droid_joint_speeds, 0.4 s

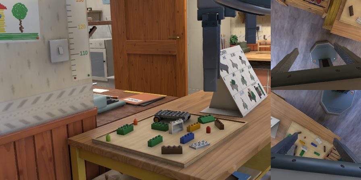R joints 137 58 -107 123 -57 97 -117, 427 -302 1145, 0 0 -100, 0 100 0, 128. L joints 104 28 -79 110 -72 102 -95, 516 88 1089, 0 0 -100, 0 -100 0, 128. Torso joints 653. Base. Camera 476 782 1212, 28 -94 -20, -96 -27 -5

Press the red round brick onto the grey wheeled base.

[0.01, 0.01, 0.00, 0.02, 0.01, 0.00, 0.01, 0.00, 0.01, 0.00, 0.00, 0.02, 0.01, 0.00, 0.02, 0.00, 0.000, 0.194, 0.096, 0.074]
